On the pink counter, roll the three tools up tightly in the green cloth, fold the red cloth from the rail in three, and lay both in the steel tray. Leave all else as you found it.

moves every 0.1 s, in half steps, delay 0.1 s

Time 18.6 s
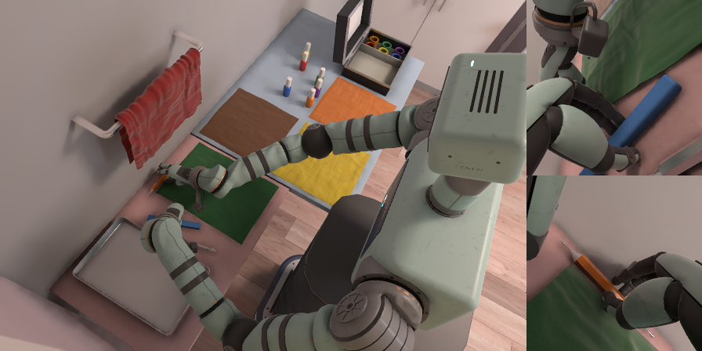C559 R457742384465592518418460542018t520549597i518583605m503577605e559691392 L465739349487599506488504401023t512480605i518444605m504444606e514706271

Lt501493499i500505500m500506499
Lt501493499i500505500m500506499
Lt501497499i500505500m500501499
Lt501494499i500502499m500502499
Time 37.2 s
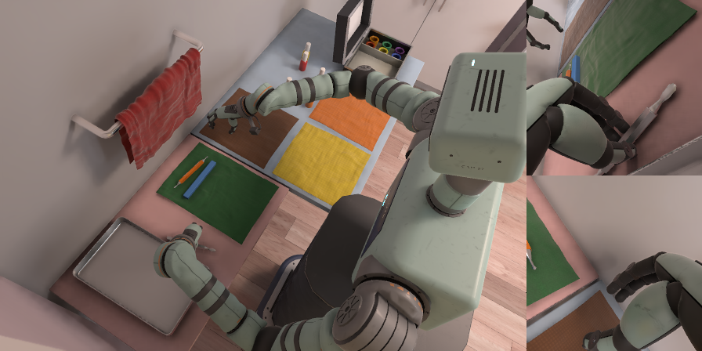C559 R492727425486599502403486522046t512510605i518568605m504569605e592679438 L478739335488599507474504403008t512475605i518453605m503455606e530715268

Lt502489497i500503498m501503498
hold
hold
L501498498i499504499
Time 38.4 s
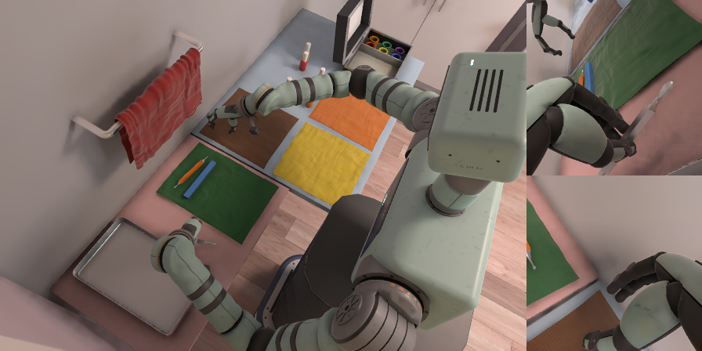C559 R492727425486599502403486522046t512510605i518568605m504569605e592679438 L478731335488599508475504403006t512473605i517453606m504455605e526713266

hold
hold
hold
L502498501
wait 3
L504496507500492500500
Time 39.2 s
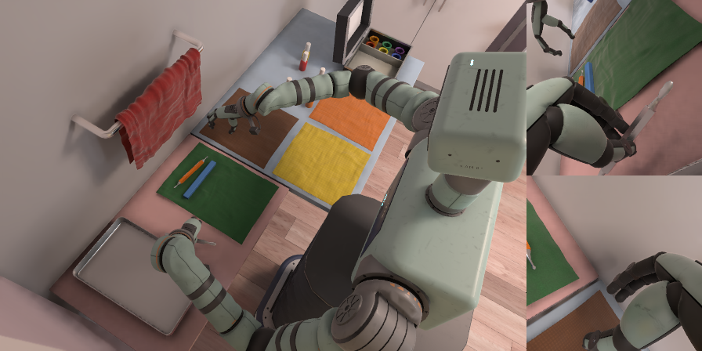C559 R492727425486599502403486522046t512510605i518568605m504569605e592679438 L478731335488599508474504403006t512473605i517453606m504455605e526713266

L507498521498484499500
L508498538498472499500
L511498551496460499500e508502525
L513498560496456499500e495496517
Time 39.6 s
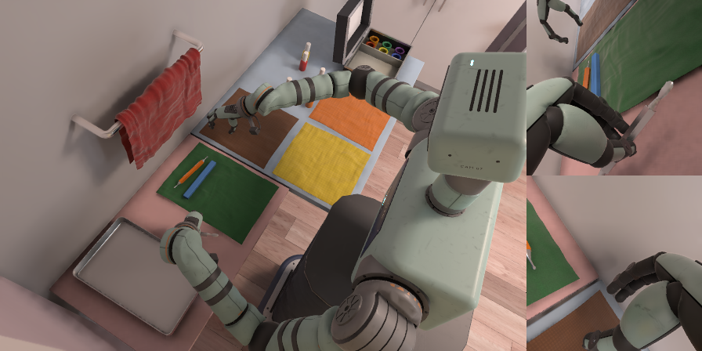C559 R492727425486599502403486522046t512510605i518568605m504569605e592679438 L479731341488599504490503400006t512473605i517453606m504455605e528714270

L512498561496454499500e488494520
L514500562496452499500e486492527
L513498564496452499500e484488535
L513498564498452499500e482484543
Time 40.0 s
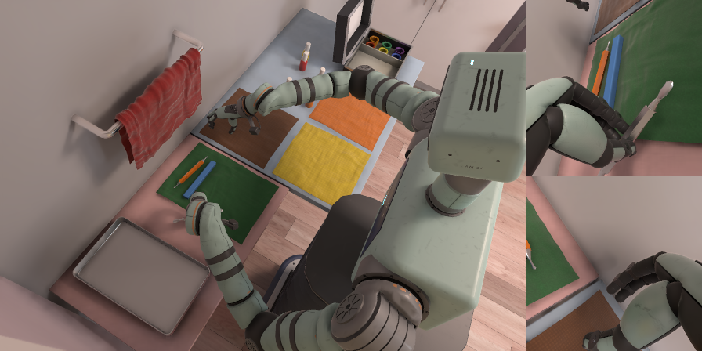C559 R492727425486599502403486522046t512510605i518568605m504569605e592679438 L481732355489599496526499403006t512473605i517453606m504455605e526713275

L514498562498452499500e482482551
L512500561496450499500e483478560
L511500563496450499500e483472568
L511498563496452499500e484466572
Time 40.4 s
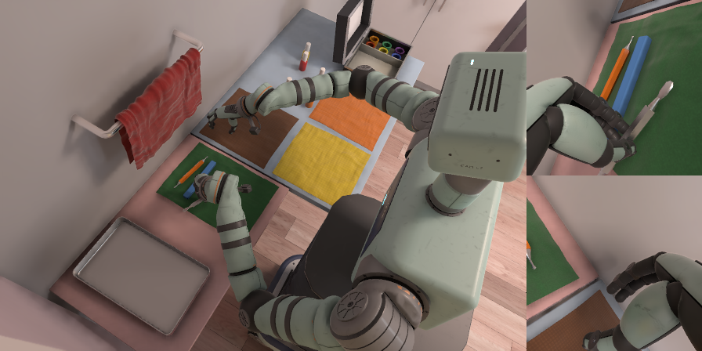C559 R492727425486599502403486522046t512510605i518568605m504569605e592679438 L483732369493599489559496420006t512473605i517453606m504455605e522709286

L513500558496456499500t499493498i500505498e488464572
L510504546498464499500e494466559
L507512533500472500500e502476544
L504520516500484500500
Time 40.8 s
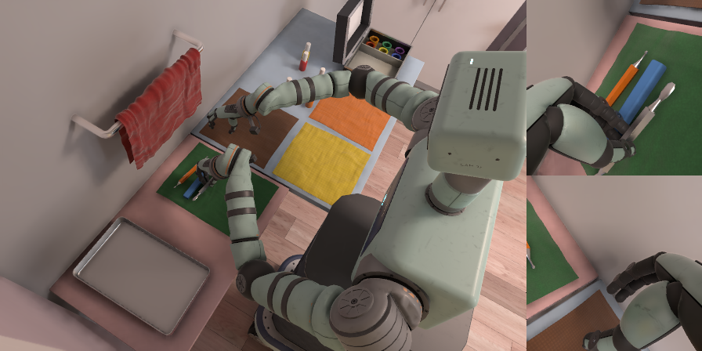C559 R492727425486599502403486522046t512510605i518568605m504569605e592679438 L485734381497599484581493441006t512473605i518454605m504455605e520702300

L503524505500494500500
L502518501
L501512496
L501504496
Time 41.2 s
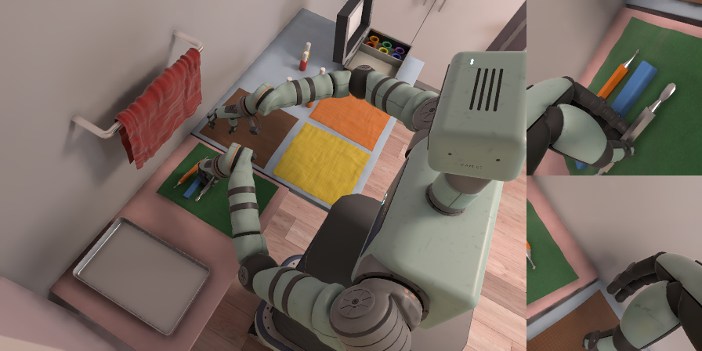C559 R492727425486599502403486522046t512510605i518568605m504569605e592679438 L486739383498599484584493446006t511473605i518454605m504455605e521701304

hold
Lt502491498
hold
Li500503499
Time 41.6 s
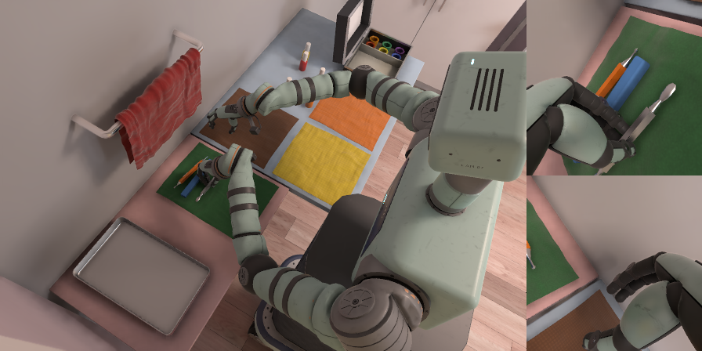C559 R492727425486599502403486522046t512510605i518568605m504569605e592679438 L486739383498599484583493445006t512473605i518454605m504455605e521701304

Lt501497499i500497500m500497500
R499498496 L501496496t501508500i500486501m500485501
Lt501516499i500480500m500482500
Lt500517500i500481500m500481500
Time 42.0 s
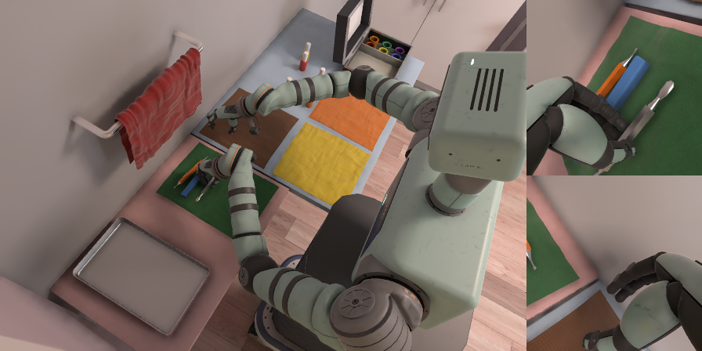C559 R492727425486599502403486522046t512510605i518568605m504569605e592679438 L486739383498599484583493445016t513476605i518447606m504447606e521701304

R501496498 L501494496i500484499m500488499
R497496497501500498500 L501486496t500505500i500489499
R485502487499504496500 L497474495502500499500i500496500m500497500
R470510475498510493500 L490464493i500501500
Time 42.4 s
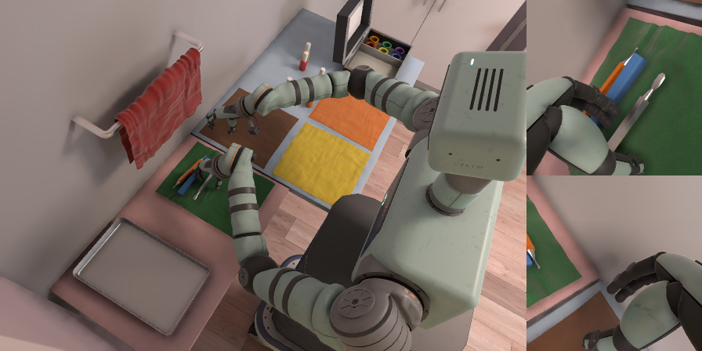C559 R491727425487599502403487522046t512510605i518568605m504569605e591679437 L486737382498599484583493445047t512490605i518428605m504432605e521701303

R448516463497516489500 L466468488504502499500i500503501e470484490
R436518455496518484500 L442480486508504500500e445472474
R441518459497516487500 L420492480511506499500i500502500e440470469
R457512467498512491500 L409498477513506497500e448472469
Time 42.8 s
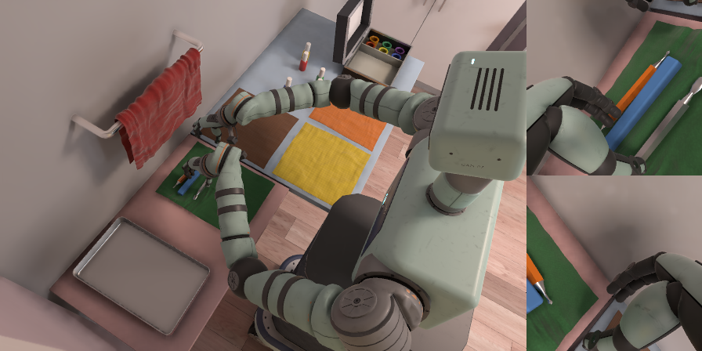C559 R480732417497600500406497533046t512510605i518568605m504569605e578681429 L476732380498599489582495443047t513490605i518431606m504431605e515698300

R478504481499508496500 L410500479513506497500e461474475
L418500481513506499500e473478484
R502496499 L440500485510506501500e481484493
L461500489506504500500
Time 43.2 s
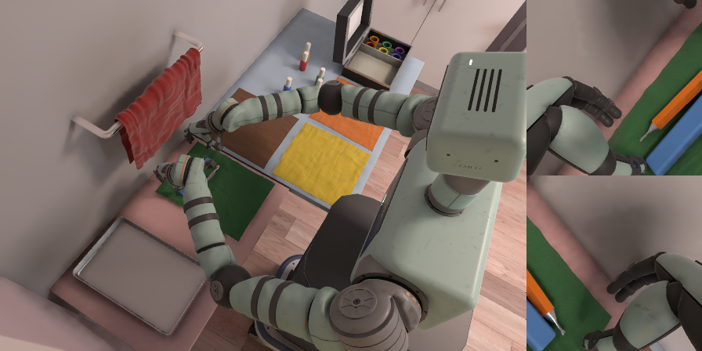C559 R475733414500600500407500538046t512510605i518568605m504569605e570680422 L457733376500600498579499439046t513490605i518432605m504431605e506693295

L481498495
hold
L502496499
hold
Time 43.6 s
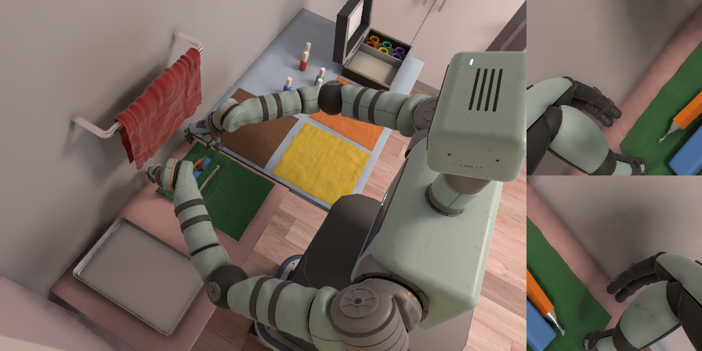C559 R475733414500600500407500538046t512510605i518568605m504569605e570681422 L453733375500600500579500438046t513490605i518432605m504431605e504691294

hold
hold
R500504500t500502500i500499500 L501504498i500501500m500501500
R498512501500498500500t501513498i500493499m500496499 L500512500t500495500i500503500m500502500
R496520501t500504500i500498500m500498500 L498520499500498500500t500498500i500502500
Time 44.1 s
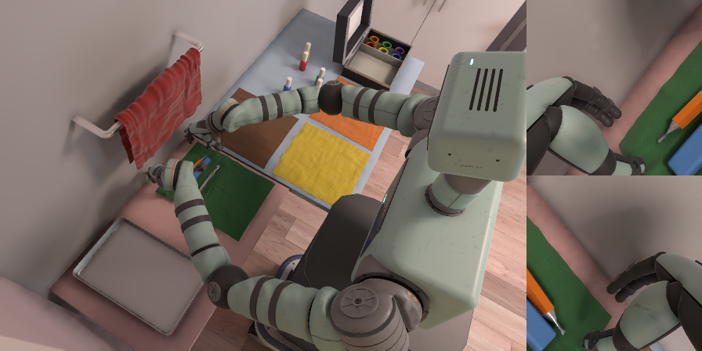C559 R475734414500600500407500538045t512510605i518568605m504569605e570681422 L453734375500600500579500438046t513490605i518432605m504431605e504691294

R496524501t501510499i500494500m500496500 L498524499t500497500i500502500
R498520499t500496501i500500501m500498501 L498522499t500491499i500506500m500504499
R501514498m500499500 L501514498t500498500i500501500m500501500
R501506498i500502500 L502506499t500492499i500505500m500504500
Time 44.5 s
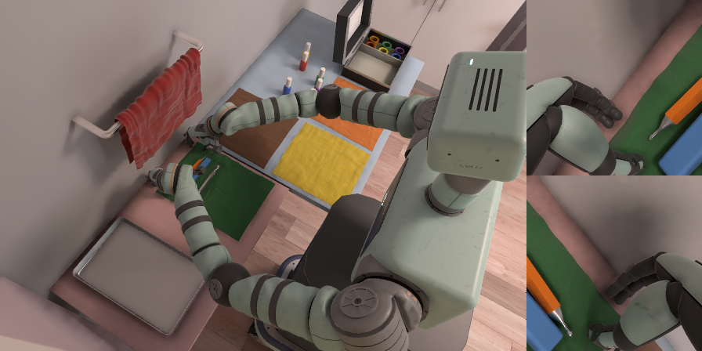C559 R474739414500600499407500537032t513519604i518563605m504565605e568682420 L452740376500600499579500439039t513486605i518435605m504434605e505692296

R502504499t500496500 Lt500502500i500498500m500500501
Rt500496500
Rt500496500 Lt501505500m500499500
Rt500495500 Li500498500
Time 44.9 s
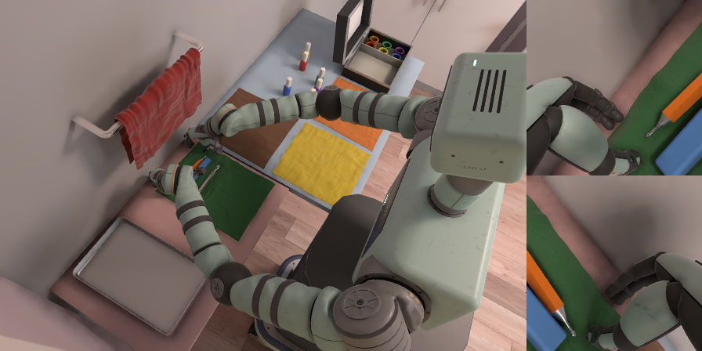C559 R474740414500600500407500537035t513517604i518565605m504565605e568682419 L453740376500600500579500439034t512483604i518437605m504436605e505691296

R502504501 Lt501504501
Rt500495500 Lt501504501
Lm500498500
hold
Rt500501500i500498500m500498500 Lt500500501i500501500m500502500
R502504499t500504500i500496500m500496500 Lt500496500i500504500m500504500
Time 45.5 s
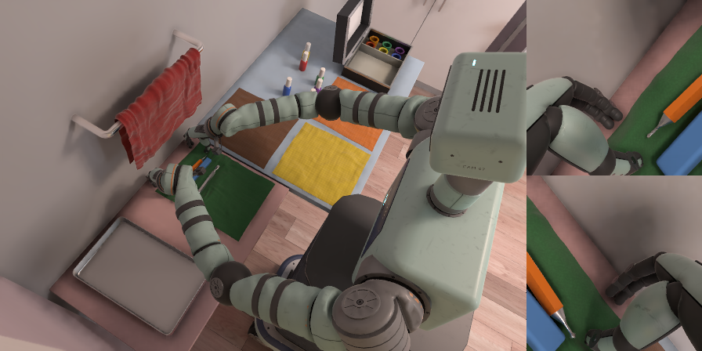C559 R474740414500600500407500537039t512513604i518564605m504565605e568682419 L452740376500600500579500439037t513485604i518435605m504435605e505691296

R505504497t500505500 L503504497
Ri500495500m500496500 L505504497501498502500t500495500i500504500m500505500
R504504499501500502500i500495500m500496500 L505504497i500504500m500504500
R505504497t501504500i500495500m500496500 L505504497501500502500t501496500i500504500m500504500
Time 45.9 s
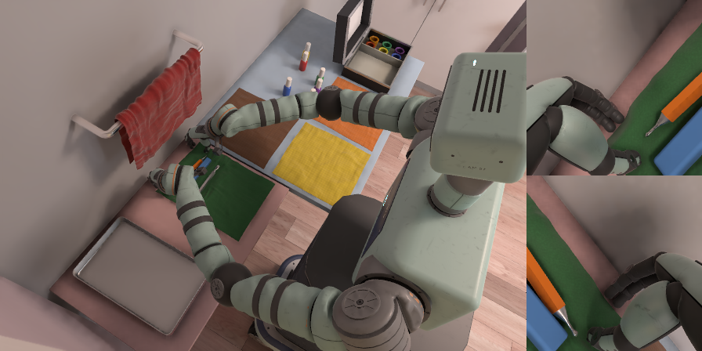C559 R474740414499600500407500537032t512516604i518561605m504560605e568683419 L453740376500600500580500440030t512483604i518440605m504440605e506692296

R505504497i500495500m500496500 L505504497t501495500i500504500m500505500
R504502495501500502500t501503501i500495500m500496500 L505504497504500501500i500504500
R504502495t501503501i500495500m500496500 L505504495503500503500t502496500i500504500m500504500
R505504495501500502500t501503501i500495500m500496500 Lt502495500i500504500m500505500
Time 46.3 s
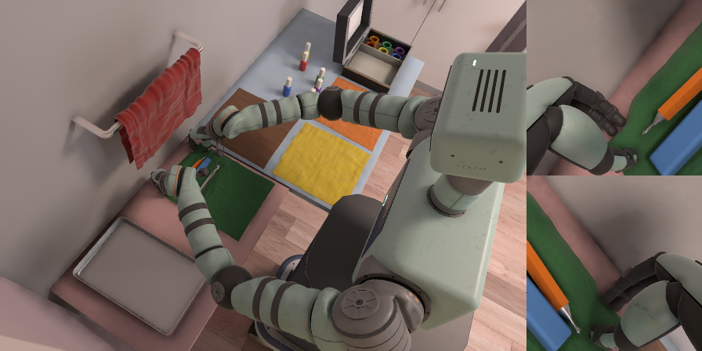C559 R475740413498600501407498537023t511520604i518555605m504555605e569683420 L454739375499600501579502439022t511479604i518444605m504445605e506693294

R505504495t501504500i500495500m500496500 L505504497i500504500
R505504495501500502500t502505500i500495500m500496500 L505504497502500501500t502496500i500504500m500505500
Ri500495500m500495500 L505504497t502496500i500504500m500505500
R503504497t502504500i500495500m500495500 L505504497501500502500t502496500i500505500m500505500
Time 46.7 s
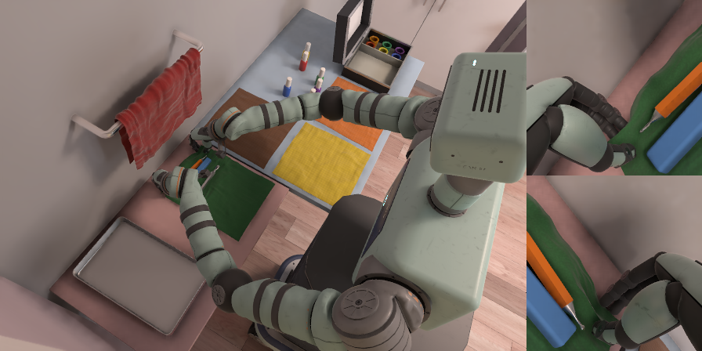C559 R476740412497600501407496537013t511524604i518549605m504551605e570684420 L455739375498600502579503439012t511475604i518449605m504451605e506694293

Rt502504500i500494500m500495500 Lt502496500i500505500m500505500
Rt502504500i500494499m500495500 Lt501496500i500505500m500505500
Rt502504501i500494499m500495500 Li500505500m500505500
Rt501504500i500494498m500495500 Lt501496501i500505500m500505500
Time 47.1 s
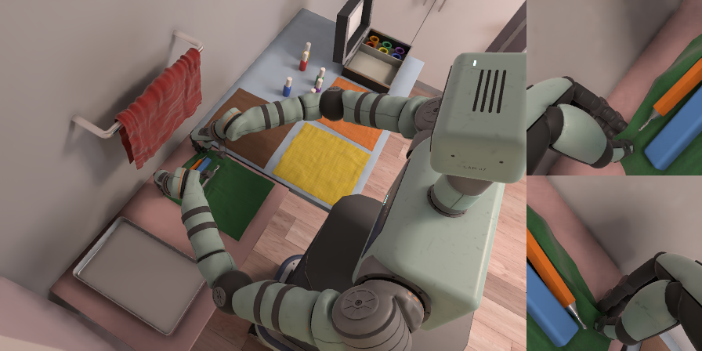C559 R476740412497600501407496537003t511528604i518543605m504545605e571684420 L455739375497600502579504439003t512471604i518454606m504456605e507695292

R502504501t501505500m500495500 Lt501496500i500506499m500506500
Rt501506500m500495500 Li500506498m500505499
Rt502511497i499495498m500496498 Lt503481493i499513495m501508496
Rt504527488i497483492m501491494 Lt505466482i497521488m501513491
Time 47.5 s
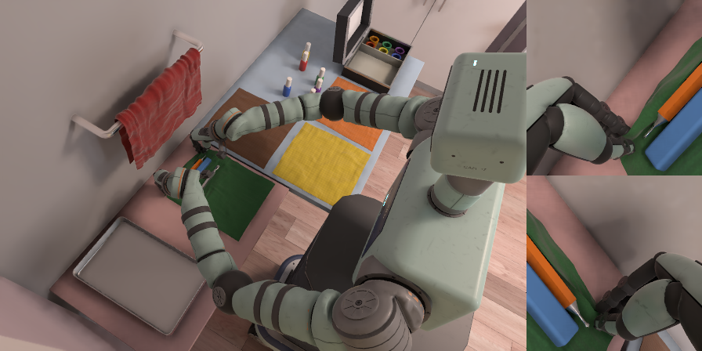C559 R476739412496600501407496537000t511529605i519541605m504541606e571684420 L455739375496600502579504439000t512471605i518459605m503459606e507695293

Rt507540475i495474484m501485490 Lt507457472i495527482m501516489
R502502501t508541473i495472482m502485490 L502502499i494524484
R504496499t508541473i495472481m503486491 L503496497i495525483
R509486496501500502500 L506486493502500501500i496526483
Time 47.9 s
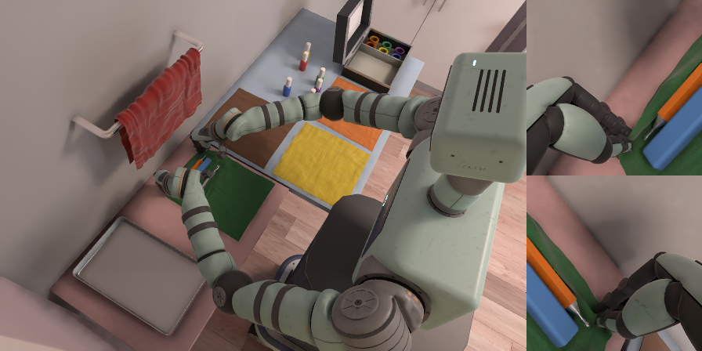C559 R476739412497600501407496537000t512532604i518540605m503540605e571684420 L456739375497600502579504439000t511468604i518461605m504460606e507695292

R514472494501500504500m502484490 L513472489503500503500i496526482
R517468490501500504500t507540473 L518468488m502516490
R517474492501500502500 L515474490501500502500
R512484495 L510484493i496526482
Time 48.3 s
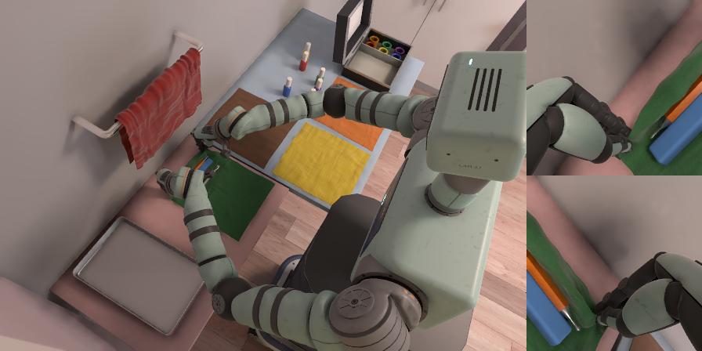C559 R479735411494600502407494537000t512533604i518540605m503539605e574684423 L458735374495600504579506439000t511468604i518461605m503460606e507697289

R505492497
Rt507540473
hold
hold
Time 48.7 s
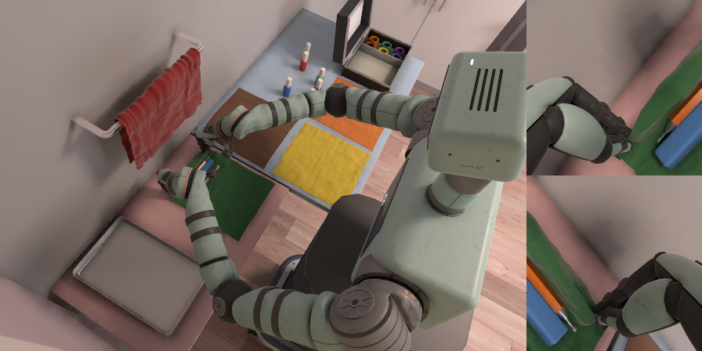C559 R479734410494600502407494537000t512533604i518540605m503539605e575684424 L458734373495600504579507439000t511468604i518461604m503460606e508697288

L502496499
R505494497501500502500 L505494497501500502500
R510490494501500504500 L510490494
R519486491503500505500 L518484488503500505500
R530480483504500507500 L528480483507500506500
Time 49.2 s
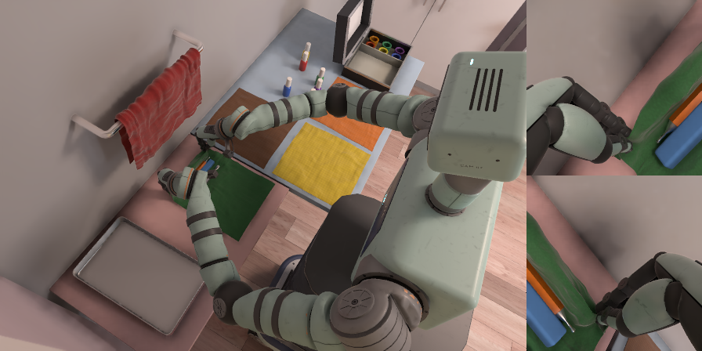C559 R480733410492600503407492537000t512533604i518540605m503539605e576685424 L459733373494600505579508439000t511468604i518461604m503460606e508698287

R535480479504500509500e527508516 L535482479506500508500
R539488478502500507500e530510512 L540488476504500507500e515522467
R542500476503500505500e529516506 L540500474503500505500e517520467
R540508476 L540508476e520518472
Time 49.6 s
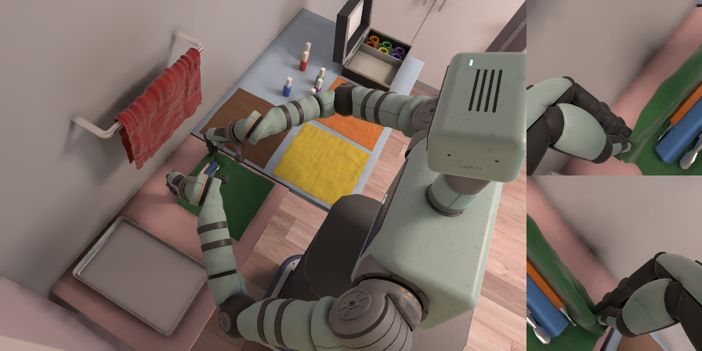C559 R487730406487599505408486536000t512534604i518540605m503539605e582687427 L466730369488599509579515440000t511468604i518461604m503460606e511703281

R535516479 L537516479
R532520482497500495500 L530520481497500495500
R527524485496500493500 L525522484496500493500
R520522489496498493500 L520524489495500495500
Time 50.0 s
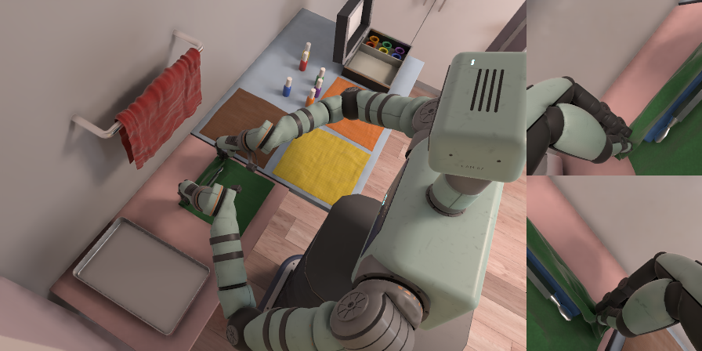C559 R495733402487599505408486536000t512534604i518540605m503539605e588691427 L474733364489599509579514440000t511468604i518461604m503460606e516707276

R513518491498498493500 L514518494495500495500
R507512496499500496500 L508512494
R505506497 L504506495499500498500
R503502497499500498500 L502502499
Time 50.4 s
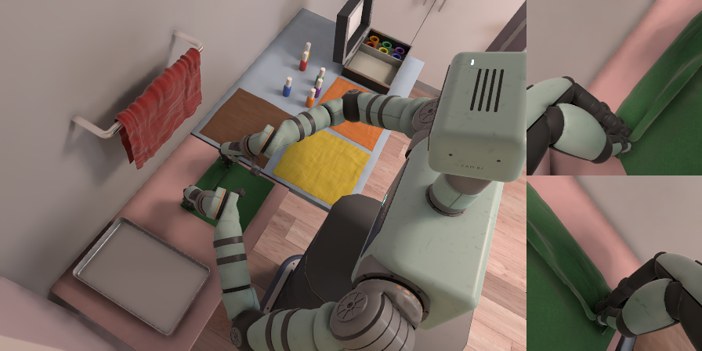C559 R498738400491600503407491536000t512534604i518540605m503539605e589692427 L477738363492600506579509440000t511468604i518461604m503460606e518708275

R502500499
R500498500500500500500
R500498500
hold
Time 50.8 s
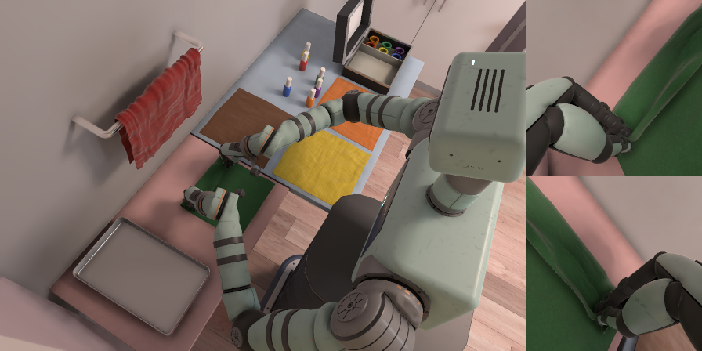C559 R498738400492600503407492536000t512534604i518540605m503539605e589692427 L477738363493600505579509440000t511468604i518461604m503460606e518708275

hold
R502498499t506535478i496476485m502489493 L501496496t507463477i497522486m502512492
R502496499t502514493i499497497m500506499 L503496497t504484493i499502498m500495499
Rt501485500i500522501m500524501 Lt502513500i500477502m500476501
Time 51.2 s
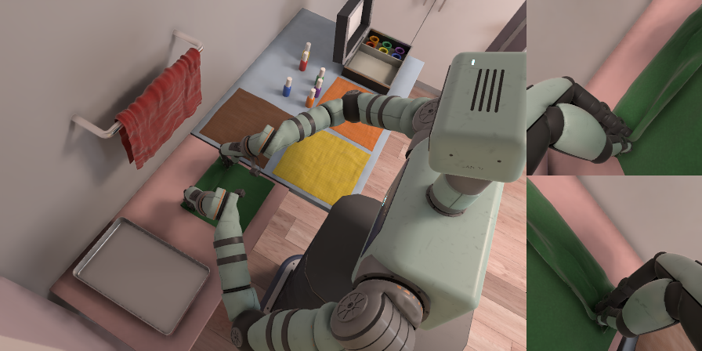C559 R498738400492600503407491536000t512534604i518540605m503539605e589692427 L477738363493600505579509440000t511468604i518461604m503460606e518708275

R502498499501500498500t501473501i501531501m500532501 L501498498498500499500t502525500i500471501m500473500
Rt500466502i500528500m501527499 L501496498t503530500i500471500m501472499
Rt500480500i498524497m501514499 Lt501519500i500478498m501485499
Rt500493499i497516496 L502496499501500498500t500507500i500491499m501494500
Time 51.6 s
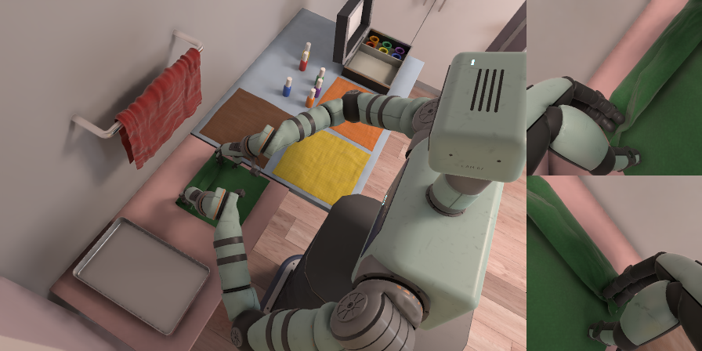C559 R498738400493600503407492536040t513514605i519566606m503568606e589692427 L477738362493600505579508439039t513487605i518435606m503434606e518708275

R502492499498500499500t500499500i499504500 L502494499t499500500i500498500
R505484497499500498500i501496501 L504484499499500498500i500502501m500501500
R507474496i501493502m500499500 L507476496t500499500
R515466490499500498500 L515468490498500499500
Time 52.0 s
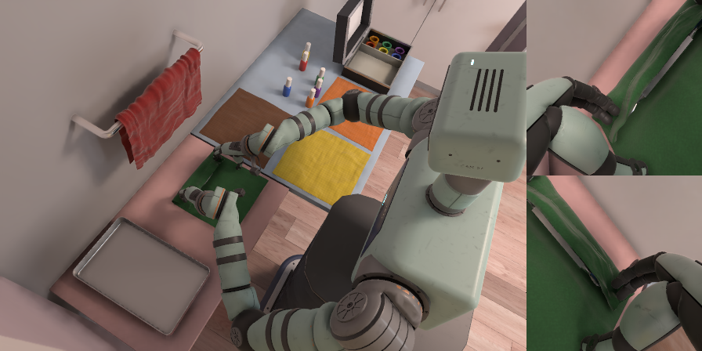C559 R499737399494600502407493536055t513506604i517576604m504572605e589692427 L478737362495600504579507439053t512493604i518427605m504428606e518708276

R530466483499500496500 L528464481497500497500i500501500
R549474472i500499500e520500510 L550472470e517514482
R568484463e533508507 L568484459
R581492454e543518502 L578494451
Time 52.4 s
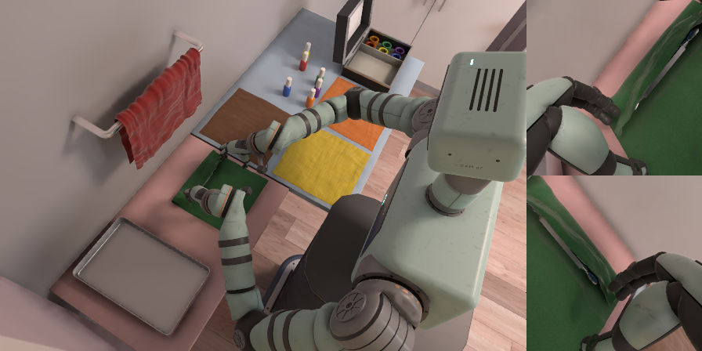C559 R505731396495600502407495536053t513506605i518572605m504571605e591691429 L484731359496600503579505439052t513493604i518428606m504429605e520710274

R586498451e547524496 L583498448
R584506453e546528492 L582506450
R576512457e544528490 L575512454
R557514468 L555514466
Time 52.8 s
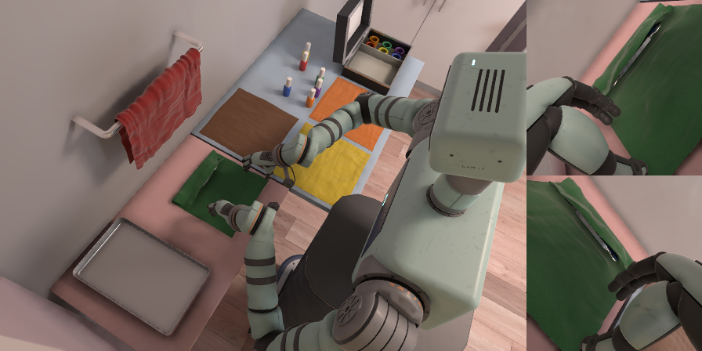C559 R523731387495600502407495536053t513506605i518572605m504571605e601696428 L501731348496600503579505439052t513493604i518428606m504429605e532716264

R537512479 L535512479
R518508488 L517508490
hold
hold
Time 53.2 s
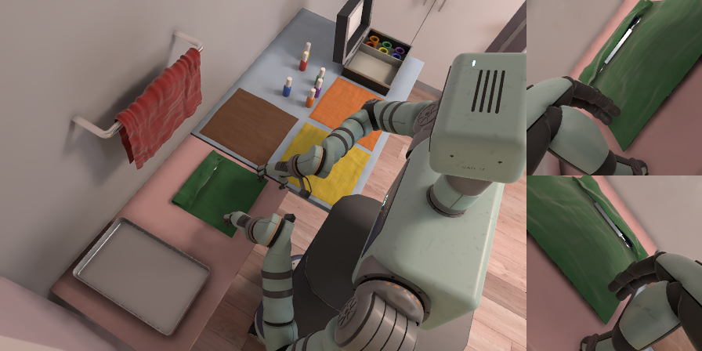C559 R532733382495600502407495536053t513506605i518572605m504571605e607699426 L510733343496600503579505439052t513493604i518428606m504429605e538718259

L502498499
L502498499
R495496503498500499500 L496496501
R488498507 L488496505
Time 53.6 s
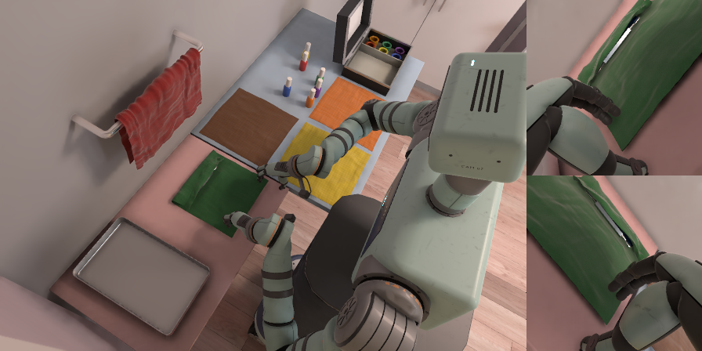C559 R532734382496600502407495536052t513506605i518572605m504571605e607699426 L510734343497600503579504439052t513493604i518428606m504429605e538718259

R478498511501498498500 L480498511499498498500
R472498513 L473498513
R473498513499498498500 L476498512
R483496510 L485498508500498500500
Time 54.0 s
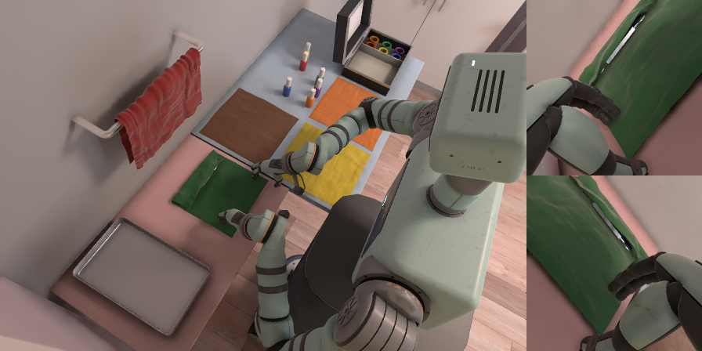C559 R527734384497600501407497536052t513506605i518572605m504571605e604698427 L506734345498600502580503440052t513493604i518428606m504429605e536717262

L495496503
L500496500
R502498499
hold
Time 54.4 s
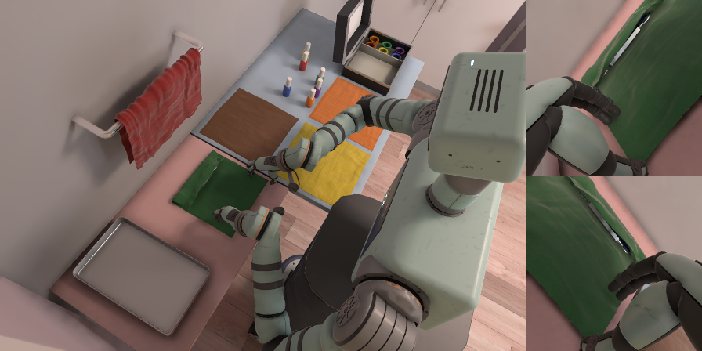C559 R525733386498600500406498535052t513506605i518572605m504571605e602697428 L503734347498600502581503441052t513493604i518428606m504429605e535717263

Rt500503500i500497500m500497500 Lt500497500i500502500m500503500
R501504498t500505500i500495500m500495500 L501504498t500495500i500504500m500505500
R501510498i500495500m500495500 L501510498t500495500i500504500m500505500
R501518498t500505500i500495500m500495500 L502518499t500495500i500505500m500505500
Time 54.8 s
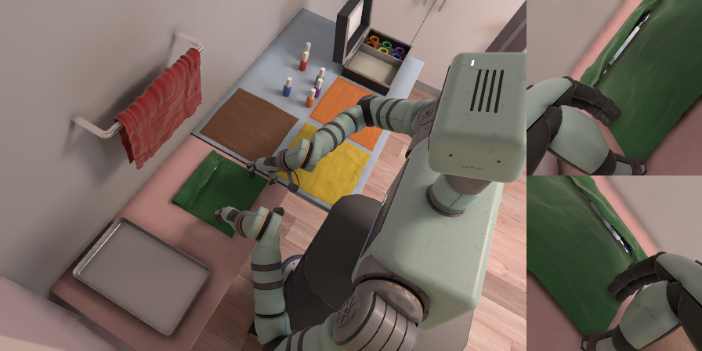C559 R524735386498600500406498535046t513509605i518568605m504568605e602697428 L503735347498600501581503441046t513490604i518431606m504432605e534717263

R502522499t500504500i500495500m500495500e502500501 L502524499t500496500i500505500m500505500
R500520500t500504500i500495500m500495500 L501522498t500496500i500505500m500505500
R498514499t500504500i500495500m500495500 L500514500t500496500i500506500m500505500
R498506499t500504500i500495500m500495500 L498506501t500496500i500506500m500505500
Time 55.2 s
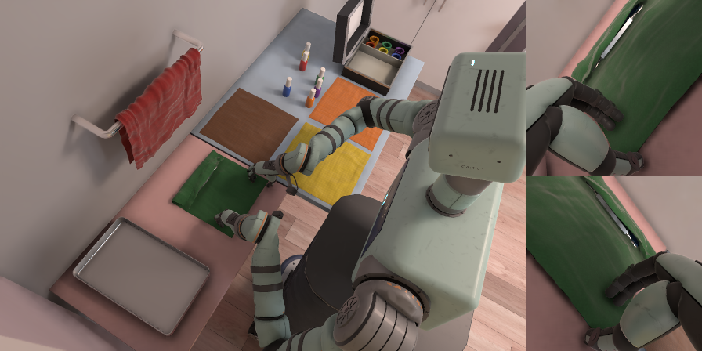C559 R524739386498600501406498535036t513514605i517563605m504562605e603697428 L503739347498600502581503441036t513486604i518437606m504438605e534717261

R498504499t500504500i500495500m500495500 Li500506500m500505500
R496504501501500502500t500505500i500495500m500495500 L495506503t500495500i500506500m500505500
R493504502i500495500m500495500 L495506505i500506500m500505500e490496497
Rt500506500i500495500m500495500 L495506503501500502500i500506500m500505500
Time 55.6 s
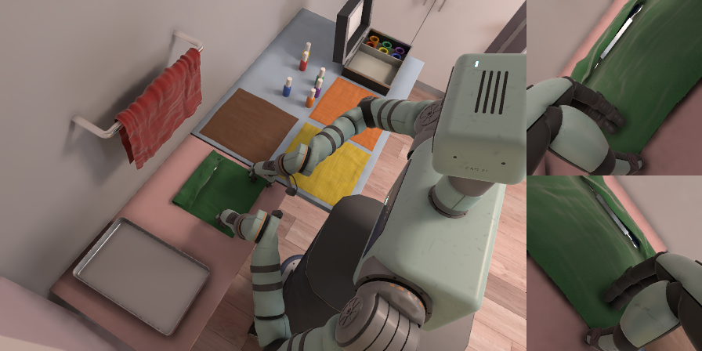C559 R524739385497600501406497535030t512514605i517557605m504556605e603697427 L503739347498600502580502441030t512487605i518444606m504443605e534717262

R493504502t501507500i500495500m500495500 L493506504t501493500i500506500m500505500
Ri500495500m500495500 Lt501493500i500506500m500506500
R494504500501500502500t501508500i500495500m500495500 L495506503501500502500t501492500i500507500m500506500
R493504502t501509499i500495500m500495500 L495506503t501491500i500507500m500506500
